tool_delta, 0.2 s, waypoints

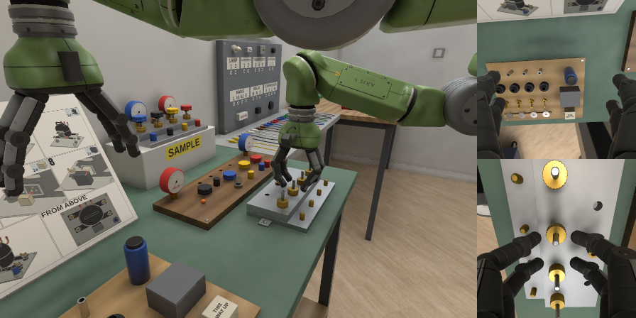R 138 284 602, 0 100 0, -86 0 51, 34, tips 18 -25 147, 18 25 147, -18 25 147, -18 -25 147. L -215 130 339, 0 100 0, 59 0 81, 126, tips 18 74 147, 18 -74 147, -18 -74 147, -18 74 147. Base. Camera 323, 0 35 94, 100 0 0

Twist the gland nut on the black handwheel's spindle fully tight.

R500502504500500490501t500500500i500500500m500500500r500500500 L500500500 B500500500
